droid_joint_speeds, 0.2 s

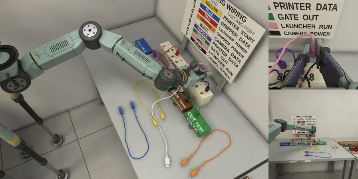R joints -14 102 107 74 -32 -60 86, 1031 -201 169, 94 10 -33, 11 -99 2, 11. Torso joints 593. Base. Camera 523 -655 896, 19 54 -82, 94 -33 0

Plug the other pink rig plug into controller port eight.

[0.00, -0.15, 0.06, 0.03, 0.19, -0.02, -0.15, 1.00, 0.000, 0.000, 0.000, 0.00]
